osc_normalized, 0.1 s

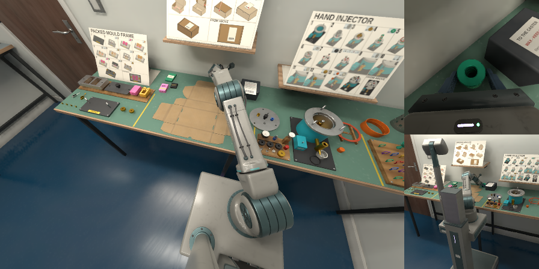R 818 176 13, 53 -46 -71, -65 -76 0, 68. Base. Camera -10 168 635, 51 14 -85, 26 -97 0

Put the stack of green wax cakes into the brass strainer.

[0.002, -0.003, 0.002, 0.000, 0.000, 0.000, -0.24, 0.000, 0.000, 0.000]
